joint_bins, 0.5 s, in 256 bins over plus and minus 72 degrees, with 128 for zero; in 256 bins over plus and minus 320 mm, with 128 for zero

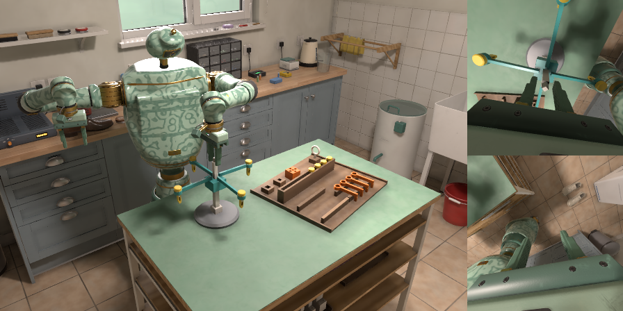R joints 107 84 -75 123 163 -144 98, 336 -394 275, -1 0 -100, 1 -100 0, 60. L joints 107 11 -90 59 138 -119 18, 581 78 245, 0 0 -100, -95 -32 0, 32. Torso joints 339. Base. Camera 1763 -230 904, -84 27 -47, 31 95 -1

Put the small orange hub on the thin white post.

128 128 128 128 128 128 128 139 133 149 128 151 134 124 133 153 128 128 128 128
